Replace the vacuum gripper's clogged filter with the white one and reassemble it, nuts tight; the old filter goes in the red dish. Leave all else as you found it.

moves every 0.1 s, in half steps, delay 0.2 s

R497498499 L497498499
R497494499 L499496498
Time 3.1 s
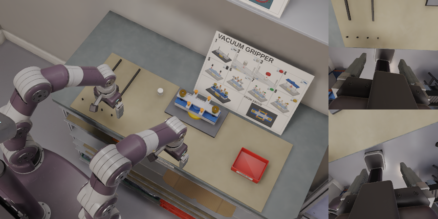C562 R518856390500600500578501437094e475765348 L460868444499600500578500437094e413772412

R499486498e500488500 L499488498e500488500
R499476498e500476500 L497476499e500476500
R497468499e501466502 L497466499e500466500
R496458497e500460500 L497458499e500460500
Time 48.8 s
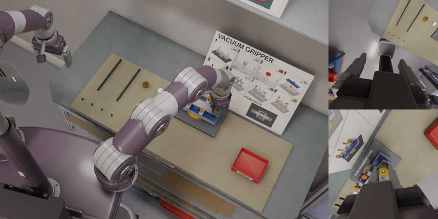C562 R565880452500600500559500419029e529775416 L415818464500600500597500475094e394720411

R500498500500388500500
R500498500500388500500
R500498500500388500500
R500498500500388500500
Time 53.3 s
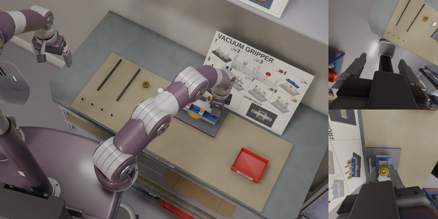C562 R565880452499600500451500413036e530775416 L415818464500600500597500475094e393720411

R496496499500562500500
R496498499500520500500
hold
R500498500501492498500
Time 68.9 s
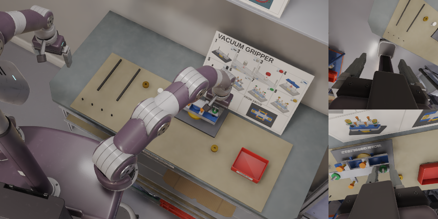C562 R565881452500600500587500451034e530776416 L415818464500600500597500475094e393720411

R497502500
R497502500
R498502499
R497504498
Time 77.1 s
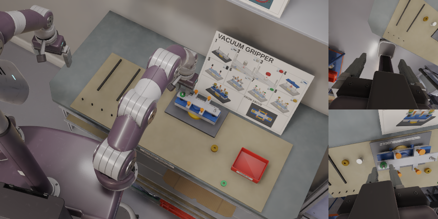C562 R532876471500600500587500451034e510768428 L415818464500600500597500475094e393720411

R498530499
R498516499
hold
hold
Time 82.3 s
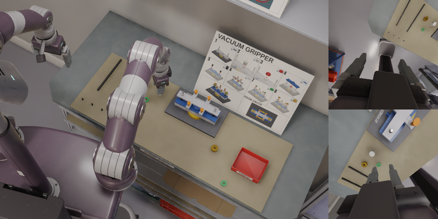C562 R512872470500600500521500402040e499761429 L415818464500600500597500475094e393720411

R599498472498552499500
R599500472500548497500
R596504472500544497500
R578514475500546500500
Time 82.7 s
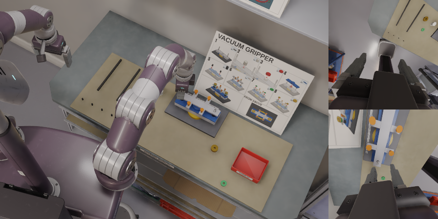C562 R538872464500600499478499402040e512763424 L415818464500600500597500475094e393720411

R555520482501550498500
R532514489500534497500
R511504496500514497500
hold
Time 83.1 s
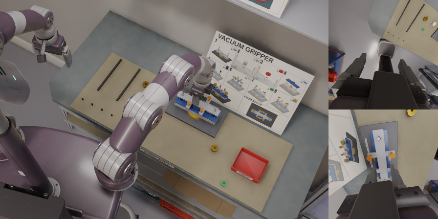C562 R548876461499600499451499413040e520769422 L416818464500600500597500475094e393720411

hold
hold
hold
R498526499
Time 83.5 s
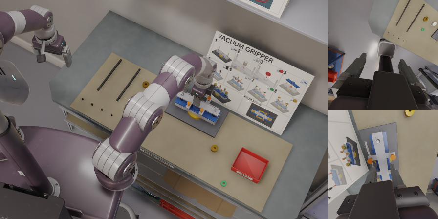C562 R548876461500600499451500413040e520769422 L415818464500600500597500475094e393720411

R498548499
R497540498
R497520498
R497506498
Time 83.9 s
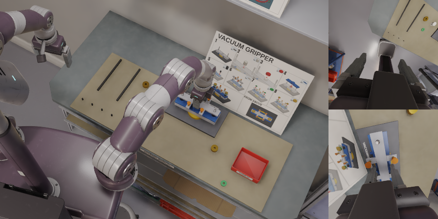C562 R548884461500600499451499413040e520775423 L415818464500600500597500475094e393720411

hold
hold
R498498499502498501482
hold
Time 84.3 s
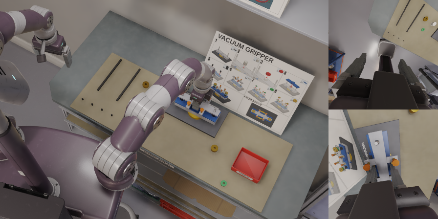C562 R548884461500600499451500413040e520776423 L415818464500600500597500475094e393720411

R498498499500500500500
hold
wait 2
R498462499
R492430497
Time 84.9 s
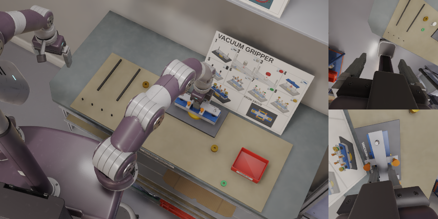C562 R548884461500600500451500413028e521776423 L415818464500600500597500475094e393720411

R459434488
R422458476
R401476470
R395488468
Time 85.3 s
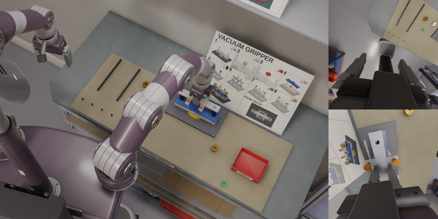C562 R543873459500600500451500413028e515762421 L416818464500600500597500475094e393720411

R394496467
R394498467
R392496465
R392498465
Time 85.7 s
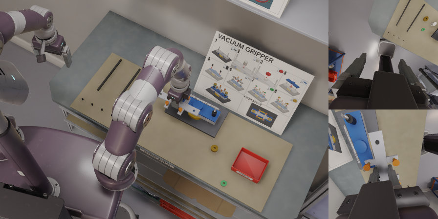C562 R520872453500600500451500413028e503753421 L415818464500600500597500475094e393720411

R394508467500502500500
R400524469
R419552474
R442578480500500503500
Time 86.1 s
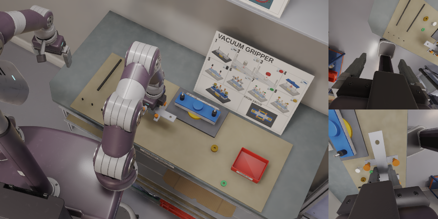C562 R494874445501600500450501413028e489751423 L415818464500600500597500475094e393720411

R469592488
R489594494e497588539
R497580498e505576542 Le502502501
R498560496e505558532
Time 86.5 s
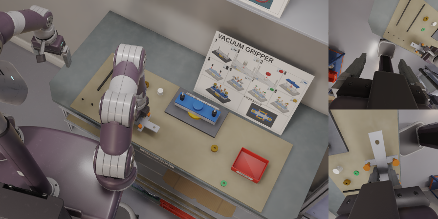C562 R486891442500600499450499413028e485768431 L415818464500600500597500475094e393720411

R498538496
R500518497
R500504497
hold
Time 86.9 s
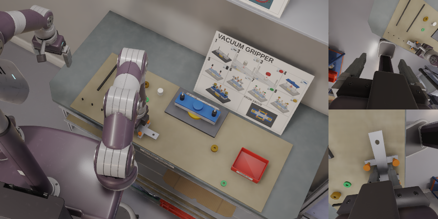C562 R486904442500600500450500413028e486777435 L415818464500600500597500475094e393720411

hold
hold
hold
hold
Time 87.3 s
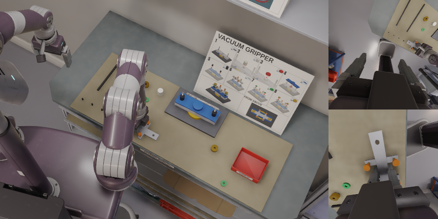C562 R486904442500600500450500413028e486777435 L415818464500600500597500475094e393720411

R501500498
hold
hold
hold
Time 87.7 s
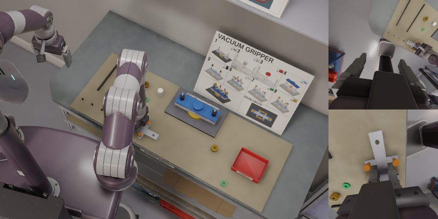C562 R486904442500600500450500413028e486778435 L415818464500600500597500475094e393720411

R500500497500500500512
hold
hold
hold
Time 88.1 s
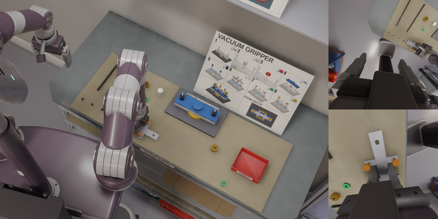C562 R486904442500600500450500413040e486778435 L415818464500600500597500475094e393720411

R498484499
R500456500
R500428500
R501410498
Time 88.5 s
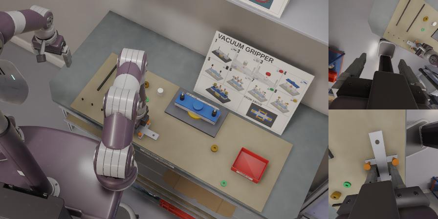C562 R486900442500600500450500413040e486773434 L415818464500600500597500475094e393720411

R510406503
R523408513
R543424526498500499492
R564446538
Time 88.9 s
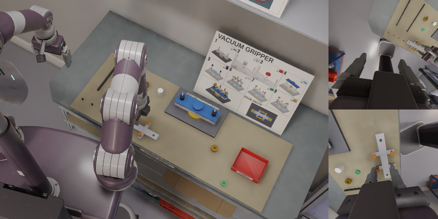C562 R490877444500600501450501413039e487755428 L415818464500600500597500475094e393720411

R578470547
R585488550
R587496551
R585498550
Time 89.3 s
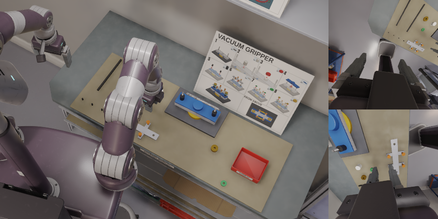C562 R507872455500600500451500413032e496752425 L415818464500600500597500475094e393720411

R584500549
R584504549
R573510543501498498500
R554518532
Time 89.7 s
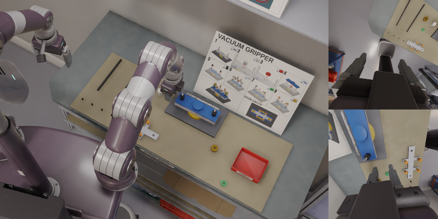C562 R524872465500600499451499413032e506760427 L415818464500600500597500475094e393720411

R532518521501500498500
R512508507
hold
hold
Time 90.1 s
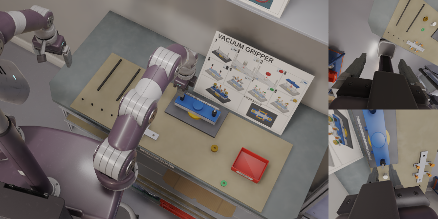C562 R532876470500600500451499413032e510768429 L415818464500600500597500475094e393720411

R498498499
hold
hold
hold
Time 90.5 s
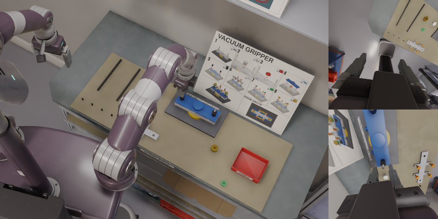C562 R532876470500600500451500413032e510768428 L415818464500600500597500475094e393720411

hold
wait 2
R497496498
hold
hold
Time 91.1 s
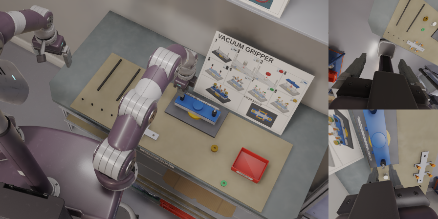C562 R532876470500600500451500413032e510767428 L415818464500600500597500475094e393720411

hold
R498524499
R498548499
R498552499
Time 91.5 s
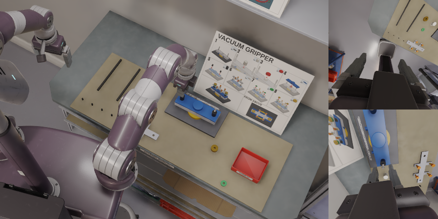C562 R532878470500600500451500413032e510769429 L415818464500600500597500475094e393720411

R500544497
R500530497
R498514499
R497504498
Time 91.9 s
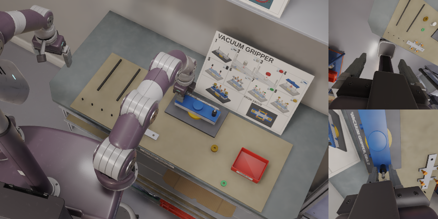C562 R532888470500600500451499413032e511778431 L415818464500600500597500475094e393720411

hold
R498498499
R498498499500500500483
hold
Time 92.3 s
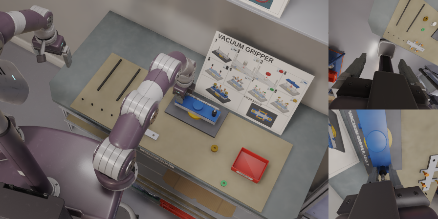C562 R532889470500600500451500413031e511778431 L415818464500600500597500475094e393720411

hold
hold
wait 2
R498470499
R498442499
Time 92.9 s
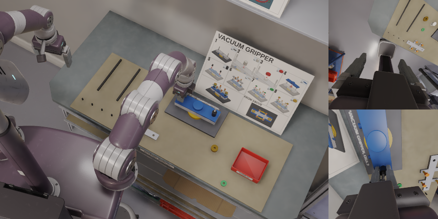C562 R532889470500600500451500413019e511778431 L415818464500600500597500475094e393720411

R500428497
R494428495
R464444487
R433466478
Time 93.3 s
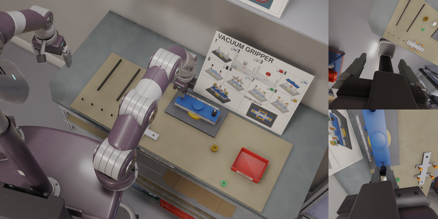C562 R531875470500600500451501413019e510766428 L415818464500600500597500475094e393720411

R413482474
R406494471
R407516469
R416538471
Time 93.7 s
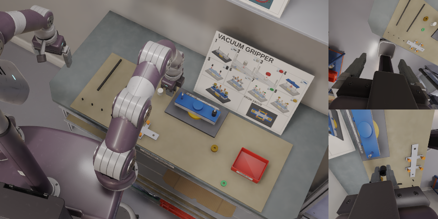C562 R512871464501600500451500413019e500757427 L415818464500600500597500475094e393720411

R438564479
R461582485
R482588494
R495586496
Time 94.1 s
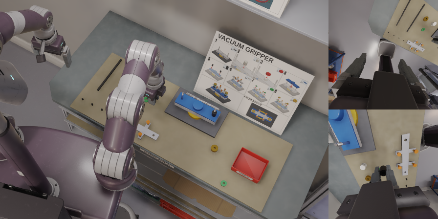C562 R500884460500600499451499413019e493764432 L415818464500600500597500475094e393720411

R498570496
R500554497
R500534497
R498516499
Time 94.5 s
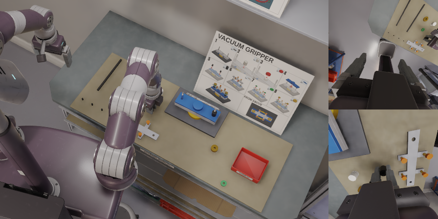C562 R500901460500600499451499413019e494778435 L415818464500600500597500475094e393720411

R498506499
hold
hold
R500500497500500500513
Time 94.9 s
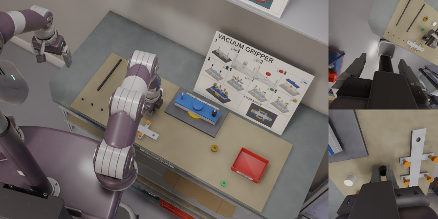C562 R500902460500600500451500413019e494781436 L415818464500600500597500475094e393720411

hold
hold
hold
R498480499
R500446500
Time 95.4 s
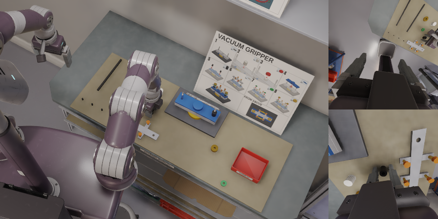C562 R500903460500600499451500413032e494781436 L415818464500600500597500475094e393720411

R501418498
R505400497
R525400494
R552410493
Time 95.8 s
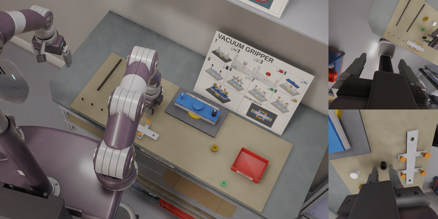C562 R500889460500600500451500413032e493766432 L415818464500600500597500475094e393720411

R578434488
R598466486
R609488485
R612496484
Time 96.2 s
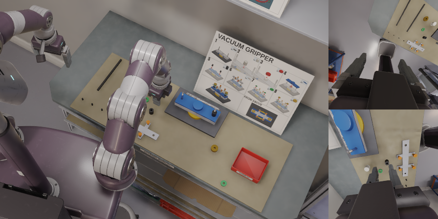C562 R513873458500600500451500413032e502756425 L415818464500600500597500475094e393720411

R611498483
R609498482
R611500483
R611502483
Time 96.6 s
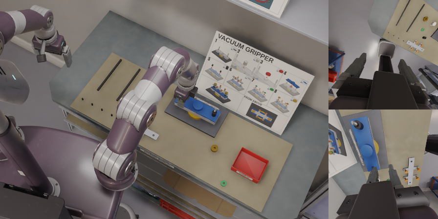C562 R541872455499600500451499413032e517760420 L415818464500600500597500475094e393720411

R598510483
R576520489
R547518492
R519508495
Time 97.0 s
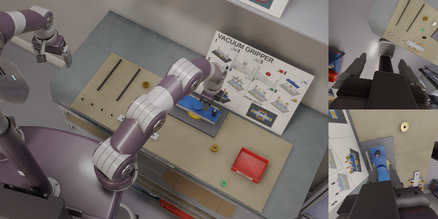C562 R560874452499600500451499413032e528769416 L415818464500600500597500475094e393720411

hold
hold
hold
hold
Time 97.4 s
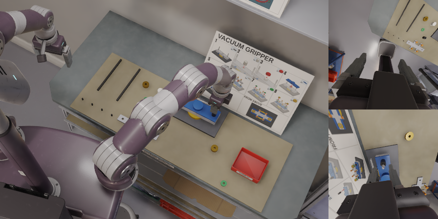C562 R565876452500600500451500413032e529771416 L415818464500600500597500475094e393720411

R498524499
R498546499
R498550499
R498544499
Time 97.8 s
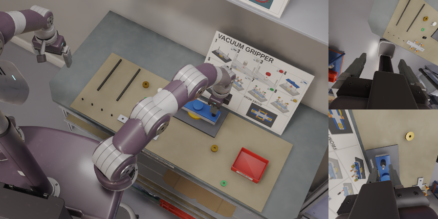C562 R565880452500600500451500413032e530776416 L415818464500600500597500475094e393720411

R497530498
R497514498
R496504499
hold
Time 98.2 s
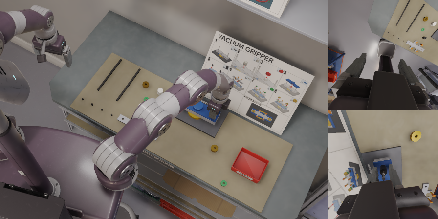C562 R565889452500600499451499413032e530782417 L415818464500600500597500475094e393720411

hold
R498498499500500500483
hold
hold
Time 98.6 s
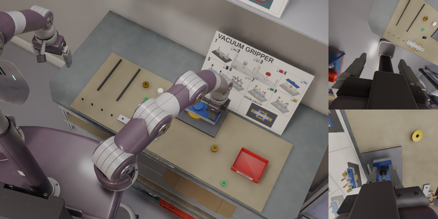C562 R565889452500600500451500413032e530782417 L415818464500600500597500475094e393720411

hold
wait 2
R498468499
R498440499
R497428498500500500500
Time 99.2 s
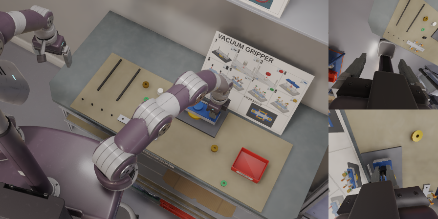C562 R565888452500600500451499413019e530780417 L415818464500600500597500475094e393720411

R495430493
R479444468
R463464440
R453480421
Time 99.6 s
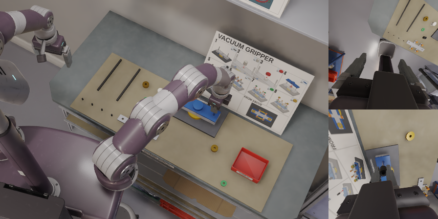C562 R563873449501600500451501413019e528766414 L415818464500600500597500475094e393720411

R449494413e494448472 Le502502501
R451516417e503472477
R454538425e508500483
R464564446e514534496
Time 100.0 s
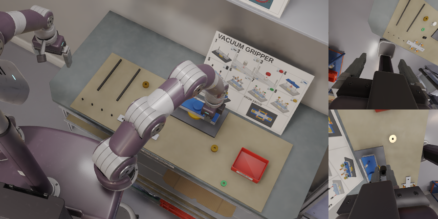C562 R553872432501600500451501413019e527755408 L415818464500600500597500475094e393720411

R478582467500500500500e521556506
R488588483e524572514
R497582495
R497568498
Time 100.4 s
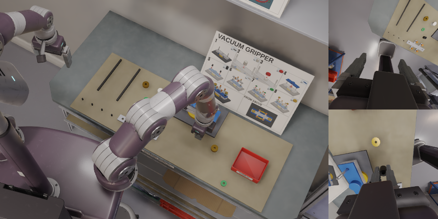C562 R548887424500600500451499413019e531767409 L415818464500600500597500475094e393721411

R497550498
R497532498
R498516499
hold
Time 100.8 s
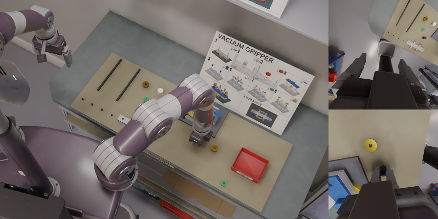C562 R548901423500600500451499413019e533778410 L416818464500600500597500475094e393721411

hold
R498500499500500500513
hold
hold
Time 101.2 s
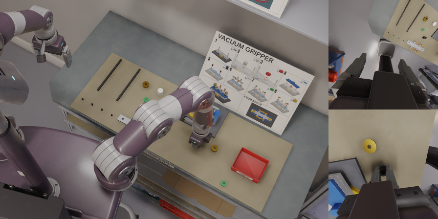C562 R548903423500600500451500413032e533779410 L415818464500600500597500475094e393721411

hold
R497492498
R497464498
R497434500
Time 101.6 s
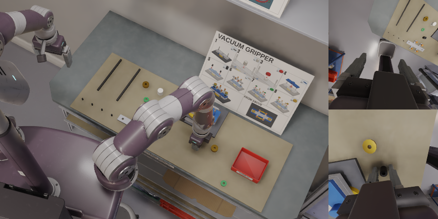C562 R548903423500600500451500413032e533779410 L415818464500600500597500475094e393721411

R499410504
R500398510
R498402532
R498418557500500500533
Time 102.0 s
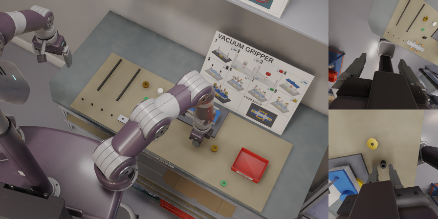C562 R548887424501600500451500413032e529762408 L415818464500600500597500475094e393721411

R501446582
R501472598
R501490605
R500502602
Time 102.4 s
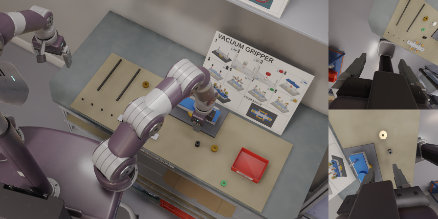C562 R548872442501600500451500413065e522757413 L415818464500600500597500475094e393721411

R499514581
R498520557
R498512529
hold
